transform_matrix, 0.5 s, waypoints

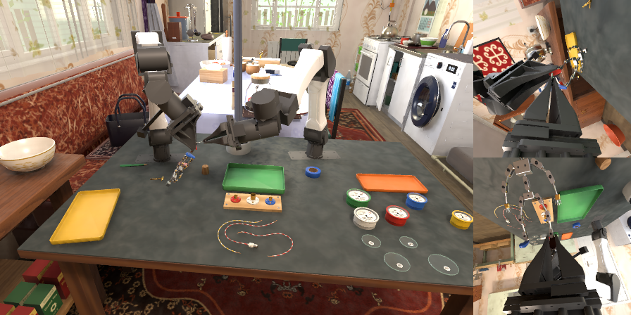R 324 -153 180, 0 65 -76, -100 5 4, 12. L 325 -109 194, -5 -97 -23, 49 18 -85, 4. Camera 1042 -73 527, -88 6 -47, 6 100 1
right matrix: -0.064 -0.998 0.001 0.324 -0.760 0.050 0.648 -0.153 -0.647 0.041 -0.762 0.180; gripper: 0.012
left matrix: -0.868 0.493 -0.052 0.325 0.158 0.175 -0.972 -0.109 -0.470 -0.852 -0.230 0.194; gripper: 0.004

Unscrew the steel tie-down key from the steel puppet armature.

right matrix: -0.061 -0.998 -0.005 0.323 -0.754 0.042 0.655 -0.151 -0.654 0.044 -0.756 0.181; gripper: 0.002
left matrix: -0.922 -0.384 -0.042 0.324 -0.050 0.227 -0.973 -0.107 0.383 -0.895 -0.229 0.196; gripper: 0.002
